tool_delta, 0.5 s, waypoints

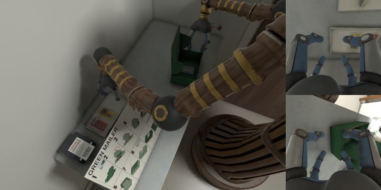R 293 904 875, -20 77 -61, -84 -45 -29, 88, tips 0 -54 179, 54 0 179, 0 54 179, -54 0 179. L -212 864 542, 1 100 0, 29 0 -96, 92, tips 0 56 178, 56 0 179, 0 -56 178, -57 0 179. Base. Camera 972, -6 86 50, 100 7 0

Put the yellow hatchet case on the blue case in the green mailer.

R498496509502497500485t500500500i488497499m497492498r501500500 L414565523501499500500t500500500i500500500m500500500r500500500
